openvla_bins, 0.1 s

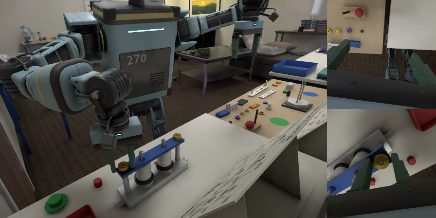R -105 143 480, 4 90 44, -94 18 -28, 36. L 331 -227 759, 4 89 45, -86 26 -44, 110. Base. Camera 462, -4 -89 -45

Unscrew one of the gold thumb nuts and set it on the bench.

128 129 128 129 163 146 84 128 128 128 128 128 128 255 128 128 128
